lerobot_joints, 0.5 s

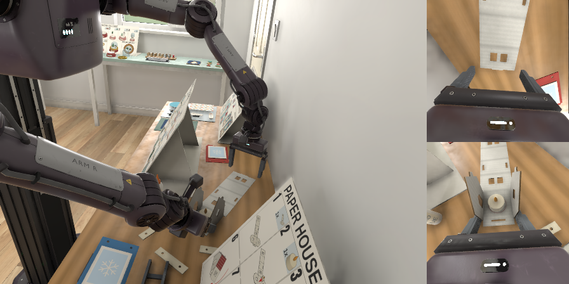R joints 57 45 -107 86 -11 7 52, 474 -82 756, 24 66 -71, 94 -35 0, 73. L joints 84 15 -135 56 -45 20 -149, 576 195 773, -1 -2 -100, -94 34 0, 102. Torso joints 780. Base. Camera 567 -612 1280, -12 88 -46, 98 18 8
{"right_j1.pos": 56.8, "right_j2.pos": 45.1, "right_j3.pos": -106.6, "right_j4.pos": 85.7, "right_j5.pos": -10.9, "right_j6.pos": 6.9, "right_j7.pos": 52.3, "right_grip.pos": 67, "left_j1.pos": 84.1, "left_j2.pos": 15.2, "left_j3.pos": -135.3, "left_j4.pos": 55.7, "left_j5.pos": -45.3, "left_j6.pos": 20.1, "left_j7.pos": -149.1, "left_grip.pos": 93, "t1.pos": 779.7, "forward.pos": 0.0, "left.pos": 0.0, "turn_left.pos": 0.0}

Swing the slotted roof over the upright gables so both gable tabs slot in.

{"right_j1.pos": 56.8, "right_j2.pos": 45.0, "right_j3.pos": -106.6, "right_j4.pos": 85.5, "right_j5.pos": -10.9, "right_j6.pos": 7.1, "right_j7.pos": 52.4, "right_grip.pos": 65, "left_j1.pos": 80.1, "left_j2.pos": 12.3, "left_j3.pos": -136.8, "left_j4.pos": 49.6, "left_j5.pos": -43.9, "left_j6.pos": 20.8, "left_j7.pos": -149.6, "left_grip.pos": 93, "t1.pos": 779.7, "forward.pos": -0.2, "left.pos": 0.1, "turn_left.pos": 0.0}
